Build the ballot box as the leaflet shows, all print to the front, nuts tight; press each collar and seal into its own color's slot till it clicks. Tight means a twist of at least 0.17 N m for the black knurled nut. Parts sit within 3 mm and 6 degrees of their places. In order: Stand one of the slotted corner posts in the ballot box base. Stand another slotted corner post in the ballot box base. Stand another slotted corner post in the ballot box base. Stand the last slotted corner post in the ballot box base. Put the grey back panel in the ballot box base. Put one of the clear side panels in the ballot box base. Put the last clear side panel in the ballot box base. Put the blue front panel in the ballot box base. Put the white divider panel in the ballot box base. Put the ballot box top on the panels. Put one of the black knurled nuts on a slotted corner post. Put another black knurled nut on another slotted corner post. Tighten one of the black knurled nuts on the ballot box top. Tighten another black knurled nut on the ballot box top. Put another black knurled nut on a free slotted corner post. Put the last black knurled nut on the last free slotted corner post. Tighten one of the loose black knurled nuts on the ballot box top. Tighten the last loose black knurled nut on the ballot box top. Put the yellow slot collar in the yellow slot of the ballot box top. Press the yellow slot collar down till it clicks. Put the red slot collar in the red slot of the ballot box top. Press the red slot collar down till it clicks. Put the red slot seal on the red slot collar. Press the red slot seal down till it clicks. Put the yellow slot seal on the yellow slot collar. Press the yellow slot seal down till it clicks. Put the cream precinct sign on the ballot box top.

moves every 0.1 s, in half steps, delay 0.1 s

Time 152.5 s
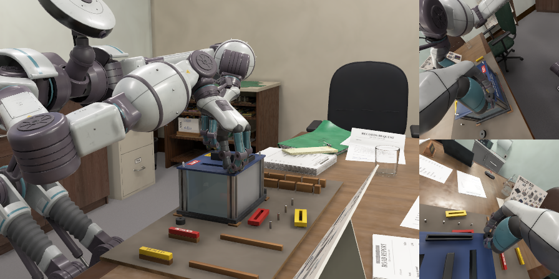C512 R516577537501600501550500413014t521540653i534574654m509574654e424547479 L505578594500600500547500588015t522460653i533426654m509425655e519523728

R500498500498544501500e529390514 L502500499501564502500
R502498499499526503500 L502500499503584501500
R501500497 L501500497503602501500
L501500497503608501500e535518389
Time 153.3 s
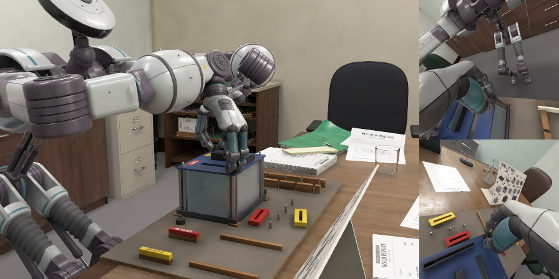C512 R516577537500600500527500404014t521539653i534574654m509573654e428533481 L505578594499600499600501508014t522460653i533426654m509425655e528529703

L500500500502500499500
hold
hold
R500498500t502506499i499496499m500498499e497482499 L499498498t499496499i500503499m500503499
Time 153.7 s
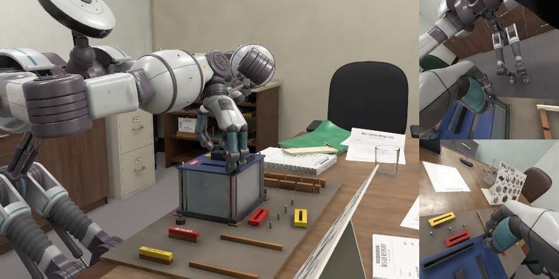C512 R516577537500600500527500404014t521539653i534574654m509573654e428533481 L505578594500600500600500507014t522460653i533426654m509425655e528529702

R500498500500498500500t500501500i500499500m500499500e495472498 L499498498500498500500t500499500i500501500m500501500
R500498500500496500500t500499500i500501500m500501500e491472495 L499498498500496500500t500501500i500499500m500499500
R500498500500496500500e495478498 L499498498500496500500
R500498500502496499500t500499500i500501500m500501500e492476497 L500498500500496500500t500501500i500498500m500499500
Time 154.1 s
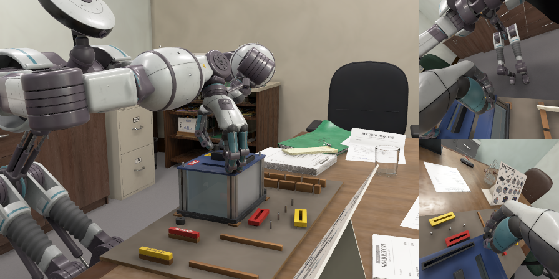C512 R516577537500600500529500404017t521538654i534575655m509574655e427528481 L505578594500600500600500508017t522462653i534425655m509424655e528529702

Ri500501500m500501500e492476497 L500500500m500498500
R500498500500496500500t500495500i500505500m500505500e492474497 L500500500500496500500t500504500i500495500m500495500
R499500498500490500500i500507499m500509499e489480496 L500500500500490500500i500494500m500494500
R500500500500456500500t500497500i500505500e457486476 L500500500500456500500t500504500i500495500m500496500e489492546
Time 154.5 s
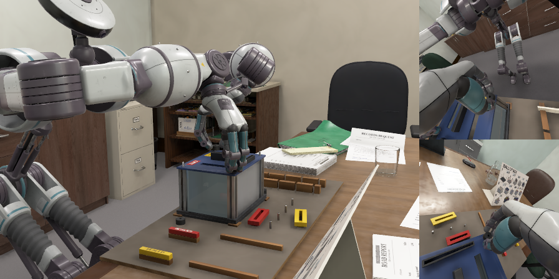C512 R516577537500600500531500405023t521535654i534578655m509577655e426523481 L505578594500600500599500511023t522464653i534422655m509421655e527529703

R499500498500420500500t501500500m500503500 L500500500500418500500t500501500i500498500
R497498499502396499500 L499498503500396500500e468484603
R496498500502392499500 L497498504498394501500t500499500
R497498499503400496500 L499498503496400500500e461474593
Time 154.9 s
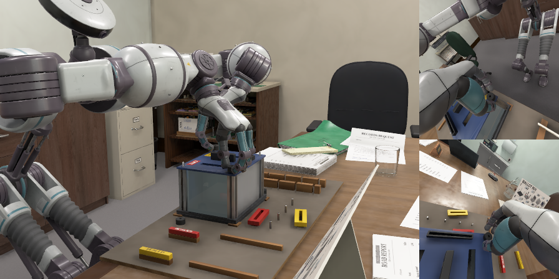C512 R516577537499600500577500436028t521534654i534582655m509582654e409525472 L505578594500600502579499562028t522467653i534418655m509418655e522525720

R499500498503408496500 L500502500496408500500
R501500497504414498500 L500500500496414500500
R501500497504420498500 L498498501497422499500e474470546
R501498497504426498500 L499498503497426499500
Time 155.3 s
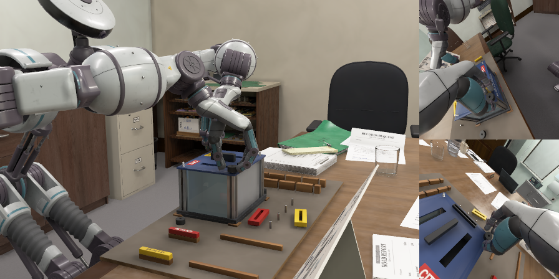C512 R516577537500600499600500494028t522534654i534582655m509582654e397529467 L505578594499600501526499596027t522466653i534418655m509418655e516520732

R499500498504428500500 L498498501497428499500e485470519
R501502497504428500500 L500502500497428499500e495492507
R504500498504428500500 L499500498499428498500e507512492
R502502499503426501500 L500502500499426498500
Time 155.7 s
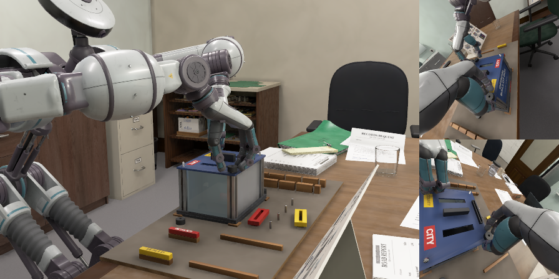C512 R515577536500600499593500538028t522534654i534582655m509582654e394531467 L505578594499600500483499599027t522466653i534418655m509418655e514516734

R502500499503422501500 L502500499499420498500
R502500499502416499500 L502500499499416498500
R502500499500408500500e566524521 L498498496501410497500e534472414
R502502499501402502500 L499500498502402499500
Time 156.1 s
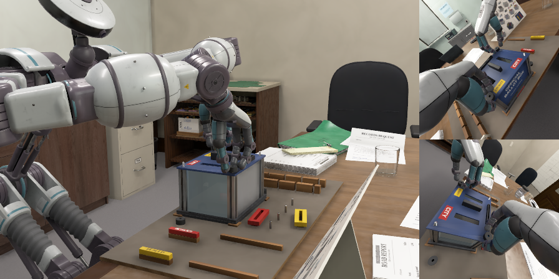C512 R516577536502600500554499584028t522534654i534582655m509582654e403538469 L505578594499600499429499570027t522466653i534418655m509418655e519516723

R503500501501396502500e597512539 L501500497502396499500e535460367
R503502501499392503500 L501502497504394498500
R501500502499392503500e604486553 L499500498505392497500e514434353
R502500504499394503500 L499500498504394498500e496410361
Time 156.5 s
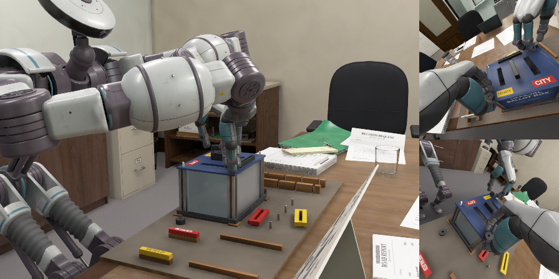C512 R516577536502600500494500600028t522534654i534582655m509582654e417540475 L505578594498600498401498515027t522466653i534418655m509418655e524511705

R501496502499426503500 L499494498504424496500e490420402
R499498503497464504500
L501500502504492498500
hold
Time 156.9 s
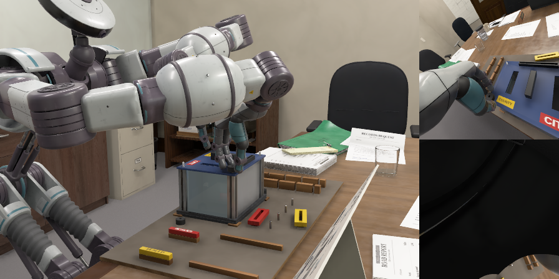C512 R516577536501600501444500583028t522534654i534582655m509582654e431538483 L505578594500600499407500463027t522466653i534418655m509418655e524499686

L500500500
hold
hold
hold
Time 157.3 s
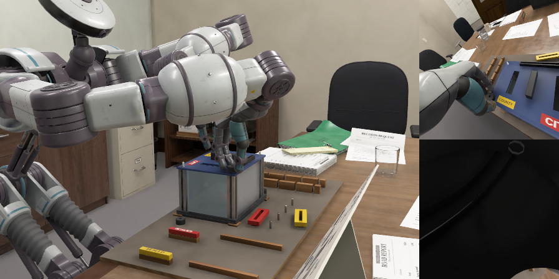C512 R516577536501600500444500583028t522534654i534582655m509582654e431538483 L505578594500600500407500463027t522466653i534418655m509418655e524499685

hold
R501500502500502500500t500505500i500497500m500498500 L502502499501502502500t500497500i500503500m500504499
R500502500t500507500i500493500m500494500 L502502499t500494500i500506500m500508499
R500502500500504500500i500490500m500491500 L502502499500504500500t500491500i500509500m500506500
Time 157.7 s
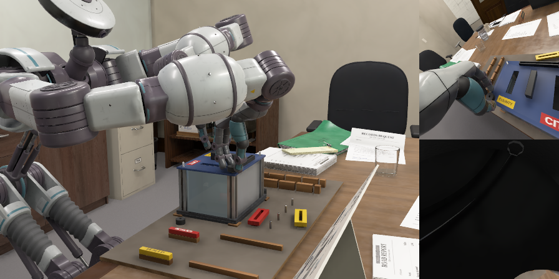C512 R516577536500600500445500584022t522537654i534579655m509580654e431538483 L505578594499600500407499464022t522463653i534421655m509422654e524499686

R500500500500504500500t500501500i500494500m500495500 L500500500t500495500i500505500m500505500e497492504
R500500500500504500500t500502499i500499500m501500500 L501500502500504500500t500501500i500503500m500499500
R500502500500510500500t500507498i499499499m500499499 L501500502500510500500t500496498i499501499m500502499
R502502499500544500500t501511497i499497498m500498498e462500477 L500502500500544500500t500492497i499503498m500504498
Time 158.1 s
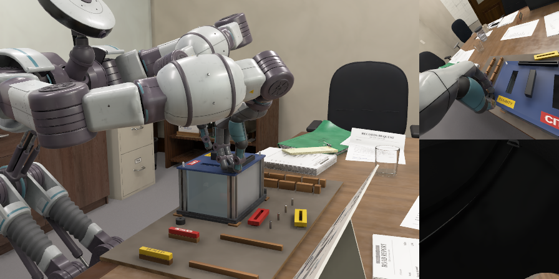C512 R516577536500600500447500585018t521537654i534575655m509577655e430538483 L505578594499600500406500466018t522463654i534425655m509424655e524498686

R500500500500582500500t501512497i499495498m500496498 L498500501500582500500t500489497
R497498499500604500500e403498448 L499498503498604501500i500503499e485526628
R498498501501608497500t502509498 L500498504498608501500m500504499
R498498501501606497500m499495498e397486455 L502498504497606499500e471538641
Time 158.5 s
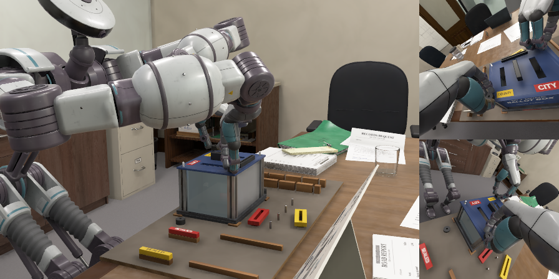C512 R516577536499600499510501599016t520540653i534575654m509577654e414537474 L505578594499600502405499530015t522460653i534426654m509424654e521502708

R498498501503602496500 L501500502496602502500
R498498501503594496500e419472471 L503498501496594502500e467530610
R501500502503586496500 L503500501496586502500e469520582
R501498502501580497500 L503498501496580502500
